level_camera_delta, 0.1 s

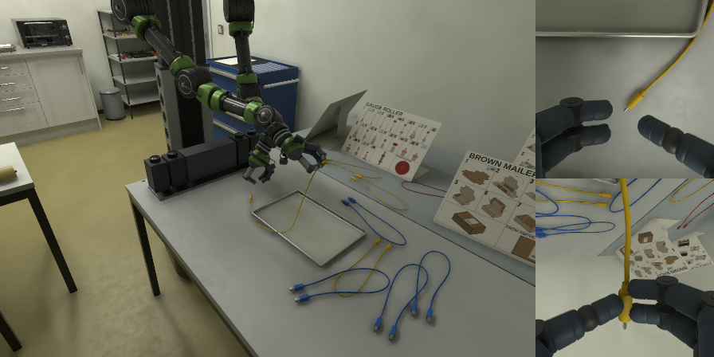R 194 476 885, 87 47 -12, 22 -17 96, 3, tips 0 -10 127, 12 11 131, -12 10 130. L -22 671 1087, -4 100 6, -81 0 -59, 21, tips 0 20 129, 12 -18 130, -12 -18 130. Base. Camera 1479, 1 51 86, 100 -3 0

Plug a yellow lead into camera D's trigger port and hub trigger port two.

R514500509505499495497t500508495i500491495m500492496 L504506499500493500501t500500500i500500500m500500500 B500500500
